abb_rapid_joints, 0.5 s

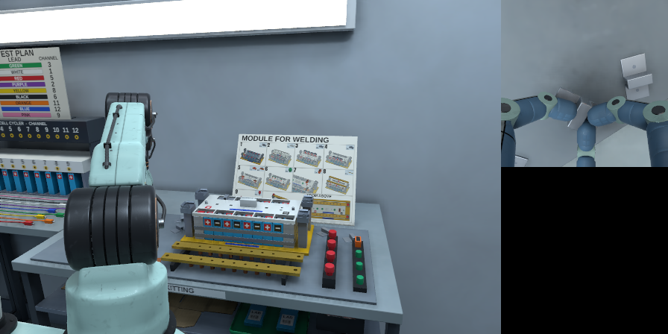R joints -28 59 51 3 63 4, 565 346 41, -5 11 -99, 92 39 0, 10, tips 0 -17 132, 9 7 131, -9 7 131. Torso joints 272. Base. Camera -449 -319 526, 93 24 -28, 25 -97 -3
MoveAbsJ [-28.1,59.1,50.6,3.3,62.9,3.6], vmax, fine, tool0;
g_MoveTo 10.3;
Set_thumb [0.0,-16.7,132.3];
Set_index [8.7,7.1,130.8];
Set_middle [-9.0,7.2,130.7];
Set_torso [271.7];
Set_base [0.0,0.0,0.0];

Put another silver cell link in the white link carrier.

MoveAbsJ [-19.8,47.1,59.5,3.9,69.4,-24.2], vmax, fine, tool0;
g_MoveTo 0.0;
Set_thumb [0.0,-9.5,128.7];
Set_index [7.7,0.3,127.7];
Set_middle [-8.0,1.4,128.6];
